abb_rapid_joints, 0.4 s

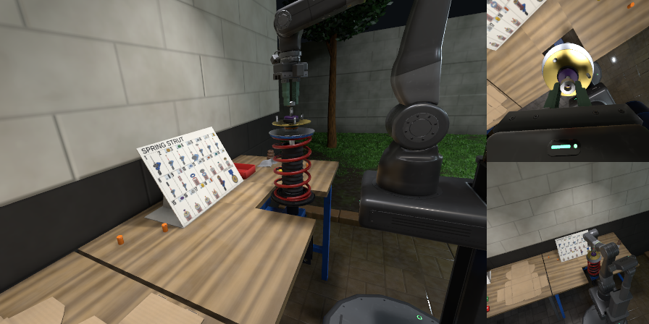R joints -6 7 98 0 76 -145, 404 -31 370, 0 0 -100, -49 -87 0, 28. Torso joints 518. Base. Camera 165 751 418, 47 -83 -30, -88 -47 -8
MoveAbsJ [-5.9,6.9,97.5,-0.2,75.6,-144.5], vmax, fine, tool0;
g_MoveTo 28.3;
Set_torso [517.8];
Set_base [0.0,0.0,0.0];

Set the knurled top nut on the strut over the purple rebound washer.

MoveAbsJ [-5.8,8.3,100.5,-0.2,71.2,-144.5], vmax, fine, tool0;
g_MoveTo 0.0;
Set_base [-0.2,0.0,0.0];
